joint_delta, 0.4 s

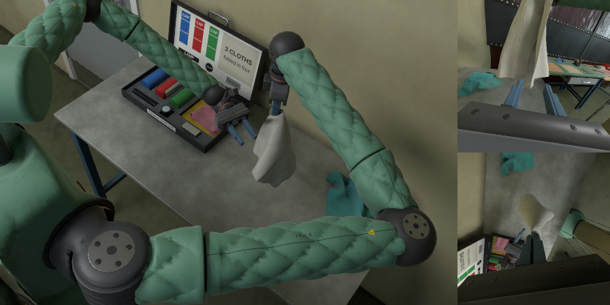R joints 87 46 -79 114 92 -99 128, 709 -160 442, 0 0 -100, -87 -50 0, 2. L joints 90 29 -126 93 23 48 47, 712 -73 240, -30 -94 -13, -95 31 0, 40. Torso joints 880. Base. Camera -34 -569 1317, 49 37 -79, 64 -77 3

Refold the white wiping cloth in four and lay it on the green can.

R500500500500500500500502 L484473518501506468497500 B500500500
